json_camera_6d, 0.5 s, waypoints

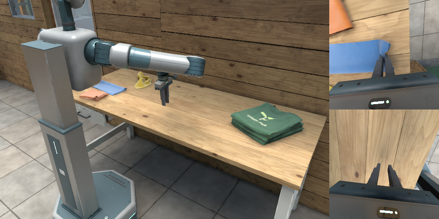R 6 -46 1692, 8 84 53, -58 47 -66, 28. L -599 -251 2234, 9 90 43, -79 -20 58, 8. Base. Camera 1648, -3 -88 -47
{"right": {"position": [0.006, -0.046, 1.692], "rotation": [0.809, 0.253, -0.530, -0.581, 0.473, -0.662], "gripper": 0.028}, "left": {"position": [-0.599, -0.251, 2.234], "rotation": [-0.609, 0.387, -0.693, -0.788, -0.198, 0.582], "gripper": 0.008}, "base": [0.000, 0.000, 0.000]}

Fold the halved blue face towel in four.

{"right": {"position": [0.006, -0.046, 1.692], "rotation": [0.809, 0.254, -0.530, -0.582, 0.473, -0.662], "gripper": 0.028}, "left": {"position": [-0.616, -0.253, 2.248], "rotation": [-0.608, 0.390, -0.691, -0.790, -0.211, 0.576], "gripper": 0.004}, "base": [0.000, 0.000, 0.000]}
